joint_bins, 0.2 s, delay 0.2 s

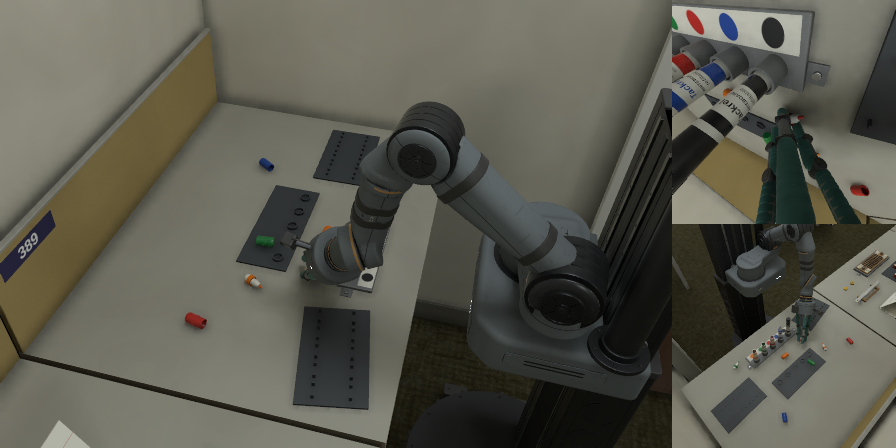R joints -97 104 46 122 63 -38 80, 478 -28 778, 42 -49 -76, -57 51 -65, 25. Torso joints 673. Base. Camera 223 851 1705, 17 -73 -66, -97 -26 3

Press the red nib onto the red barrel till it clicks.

158 129 108 122 118 187 116 42 128 128 128 128
